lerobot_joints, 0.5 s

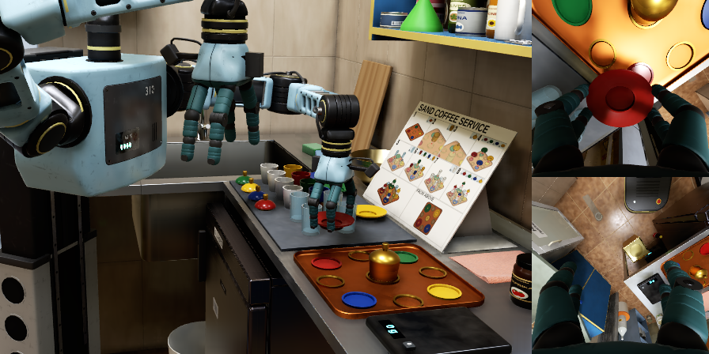R joints 149 52 -123 99 125 -102 -50, 423 -266 334, 0 0 -100, 0 100 0, 112, tips 19 -66 131, 19 66 131, -19 66 131, -19 -66 131. L joints 81 51 -82 107 -95 93 -41, 458 195 92, -1 1 -100, -13 -99 0, 78, tips 19 47 131, 19 -47 131, -19 -48 131, -19 46 131. Torso joints 736. Base. Camera 786 -1048 526, -34 90 -27, 93 37 3
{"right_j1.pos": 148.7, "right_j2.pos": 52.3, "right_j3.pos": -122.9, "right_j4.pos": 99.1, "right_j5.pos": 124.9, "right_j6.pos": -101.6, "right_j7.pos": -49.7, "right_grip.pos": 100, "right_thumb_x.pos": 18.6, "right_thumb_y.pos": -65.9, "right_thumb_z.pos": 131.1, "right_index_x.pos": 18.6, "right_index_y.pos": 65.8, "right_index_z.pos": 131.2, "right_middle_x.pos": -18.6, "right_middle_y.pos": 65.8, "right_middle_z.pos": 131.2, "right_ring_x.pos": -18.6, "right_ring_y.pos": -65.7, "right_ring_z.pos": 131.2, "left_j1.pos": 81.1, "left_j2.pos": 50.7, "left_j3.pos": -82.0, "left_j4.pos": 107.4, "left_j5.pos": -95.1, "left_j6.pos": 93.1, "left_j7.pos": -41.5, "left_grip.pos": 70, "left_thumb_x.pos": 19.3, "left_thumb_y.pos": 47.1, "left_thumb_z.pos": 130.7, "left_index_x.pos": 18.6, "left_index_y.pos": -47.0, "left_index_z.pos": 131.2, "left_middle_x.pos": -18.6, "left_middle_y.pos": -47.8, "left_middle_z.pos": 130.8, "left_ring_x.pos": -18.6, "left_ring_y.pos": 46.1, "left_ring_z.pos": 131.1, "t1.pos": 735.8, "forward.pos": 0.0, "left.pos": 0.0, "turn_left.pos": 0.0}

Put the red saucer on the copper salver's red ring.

{"right_j1.pos": 148.7, "right_j2.pos": 52.5, "right_j3.pos": -123.0, "right_j4.pos": 99.4, "right_j5.pos": 124.8, "right_j6.pos": -101.4, "right_j7.pos": -49.6, "right_grip.pos": 100, "right_thumb_x.pos": 18.6, "right_thumb_y.pos": -65.8, "right_thumb_z.pos": 131.2, "right_index_x.pos": 18.6, "right_index_y.pos": 65.7, "right_index_z.pos": 131.2, "right_middle_x.pos": -18.6, "right_middle_y.pos": 65.7, "right_middle_z.pos": 131.2, "right_ring_x.pos": -18.6, "right_ring_y.pos": -65.7, "right_ring_z.pos": 131.2, "left_j1.pos": 77.4, "left_j2.pos": 42.8, "left_j3.pos": -86.8, "left_j4.pos": 103.2, "left_j5.pos": -100.5, "left_j6.pos": 86.9, "left_j7.pos": -36.2, "left_grip.pos": 56, "left_thumb_x.pos": 19.1, "left_thumb_y.pos": 37.9, "left_thumb_z.pos": 130.8, "left_index_x.pos": 18.6, "left_index_y.pos": -32.7, "left_index_z.pos": 131.1, "left_middle_x.pos": -18.6, "left_middle_y.pos": -31.8, "left_middle_z.pos": 130.8, "left_ring_x.pos": -18.6, "left_ring_y.pos": 32.1, "left_ring_z.pos": 131.0, "t1.pos": 737.0, "forward.pos": 0.0, "left.pos": -0.1, "turn_left.pos": 0.0}
